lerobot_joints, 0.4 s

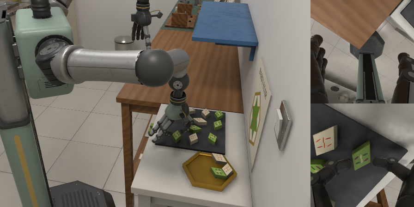R joints 112 54 -122 116 -72 4 -29, 468 -301 34, 1 -2 -100, -100 3 -1, 33, tips 0 -26 129, 23 101 131, 0 24 131, -23 98 133. L joints 141 23 -117 108 -72 42 -100, 473 108 272, 0 0 -100, 0 -100 0, 126, tips 0 76 145, 23 -74 147, 0 -74 147, -23 -74 147. Torso joints 687. Base. Camera 34 -1141 741, 32 79 -52, 93 -37 2
{"right_j1.pos": 111.9, "right_j2.pos": 54.2, "right_j3.pos": -122.2, "right_j4.pos": 116.1, "right_j5.pos": -72.1, "right_j6.pos": 3.9, "right_j7.pos": -29.3, "right_grip.pos": 26, "right_thumb_x.pos": 0.0, "right_thumb_y.pos": -26.3, "right_thumb_z.pos": 129.1, "right_index_x.pos": 23.0, "right_index_y.pos": 100.5, "right_index_z.pos": 131.0, "right_middle_x.pos": 0.0, "right_middle_y.pos": 24.1, "right_middle_z.pos": 131.0, "right_ring_x.pos": -23.0, "right_ring_y.pos": 98.3, "right_ring_z.pos": 133.0, "left_j1.pos": 140.8, "left_j2.pos": 23.2, "left_j3.pos": -117.2, "left_j4.pos": 107.7, "left_j5.pos": -71.7, "left_j6.pos": 42.2, "left_j7.pos": -99.9, "left_grip.pos": 100, "left_thumb_x.pos": 0.0, "left_thumb_y.pos": 75.7, "left_thumb_z.pos": 144.9, "left_index_x.pos": 23.0, "left_index_y.pos": -74.0, "left_index_z.pos": 146.6, "left_middle_x.pos": 0.0, "left_middle_y.pos": -74.0, "left_middle_z.pos": 146.6, "left_ring_x.pos": -23.0, "left_ring_y.pos": -74.0, "left_ring_z.pos": 146.6, "t1.pos": 686.8, "forward.pos": 0.0, "left.pos": 0.0, "turn_left.pos": 0.0}

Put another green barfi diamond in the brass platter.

{"right_j1.pos": 110.9, "right_j2.pos": 54.0, "right_j3.pos": -122.5, "right_j4.pos": 115.5, "right_j5.pos": -71.3, "right_j6.pos": 3.2, "right_j7.pos": -30.2, "right_grip.pos": 18, "right_thumb_x.pos": 0.0, "right_thumb_y.pos": -21.3, "right_thumb_z.pos": 129.2, "right_index_x.pos": 23.0, "right_index_y.pos": 103.1, "right_index_z.pos": 128.6, "right_middle_x.pos": 0.0, "right_middle_y.pos": 19.0, "right_middle_z.pos": 131.0, "right_ring_x.pos": -23.0, "right_ring_y.pos": 102.8, "right_ring_z.pos": 128.5, "left_j1.pos": 140.8, "left_j2.pos": 23.3, "left_j3.pos": -117.2, "left_j4.pos": 107.7, "left_j5.pos": -71.7, "left_j6.pos": 42.2, "left_j7.pos": -99.9, "left_grip.pos": 100, "left_thumb_x.pos": 0.0, "left_thumb_y.pos": 75.7, "left_thumb_z.pos": 144.9, "left_index_x.pos": 23.0, "left_index_y.pos": -74.0, "left_index_z.pos": 146.6, "left_middle_x.pos": 0.0, "left_middle_y.pos": -74.0, "left_middle_z.pos": 146.6, "left_ring_x.pos": -23.0, "left_ring_y.pos": -74.0, "left_ring_z.pos": 146.6, "t1.pos": 686.9, "forward.pos": 0.1, "left.pos": -0.1, "turn_left.pos": 0.0}
